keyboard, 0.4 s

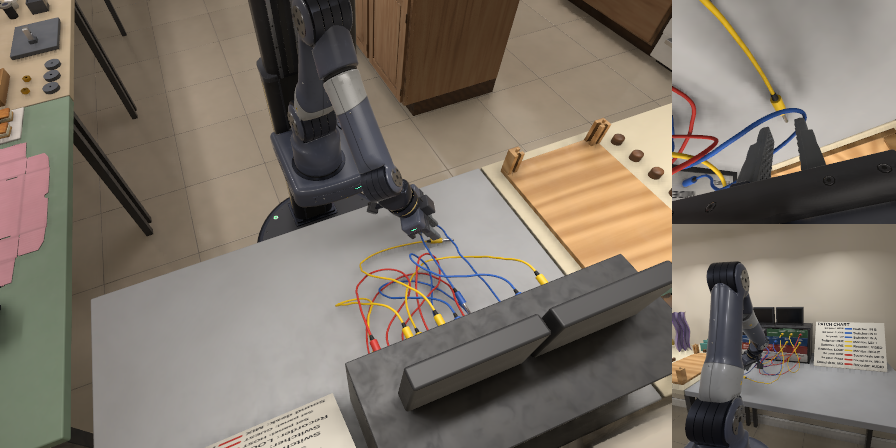R 182 830 560, 58 82 1, -2 0 100, 26. Base. Camera 886, -5 82 58, 100 6 0

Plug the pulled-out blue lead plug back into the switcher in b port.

> r37 e2
